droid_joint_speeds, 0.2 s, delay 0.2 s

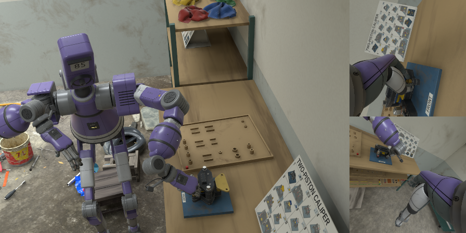R joints 130 42 -65 111 -88 81 -156, 482 -55 1089, 0 1 -100, 67 74 0, 96, tips 15 -12 123, 21 106 124, 4 106 125, -13 107 122. L joints -40 138 54 82 66 -94 82, 570 398 894, -37 34 -87, -62 -78 -4, 7, tips 16 -31 123, 16 -62 125, 6 -44 68, -10 -40 59. Torso joints 344. Base. Camera 1687 238 2014, -83 8 -55, 15 99 -7

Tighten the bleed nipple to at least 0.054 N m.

[0.00, 0.00, 0.00, 0.00, 0.00, 0.00, 0.00, 0.00, 0.000, 0.000, 0.000, 0.000, 0.000, 0.000, 0.000, 0.000, 0.000, 0.000, 0.000, 0.000, 0.00, 0.00, -0.01, 0.00, -0.02, 0.01, 0.00, 0.96, -0.002, -0.019, 0.001, 0.001, 0.019, 0.000, 0.000, 0.005, 0.029, 0.000, 0.000, 0.007, 0.000, 0.000, 0.000, 0.00]
